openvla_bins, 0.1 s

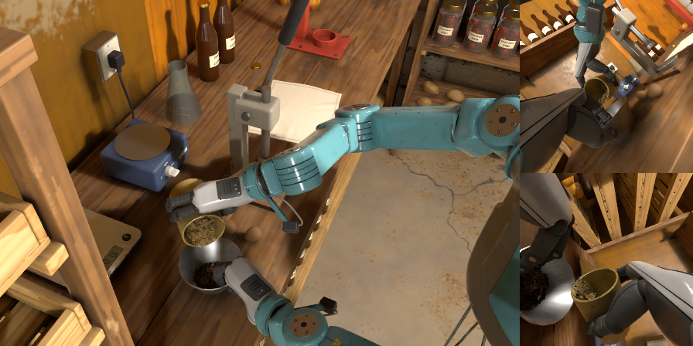R -116 75 927, -45 35 82, -88 -1 -47, 71, tips 16 4 124, 21 90 125, 4 90 125. L -56 197 903, -40 26 88, 55 84 1, 0, tips 15 -37 124, 22 -51 125, 4 -53 125. Camera 826, 1 -70 -71

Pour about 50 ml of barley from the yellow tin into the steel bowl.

127 127 129 119 130 125 151 128 128 128 128 128 128 128 128 128 128 128 128 128 128 128 0 128 128 128 128 128 128 128 128 128
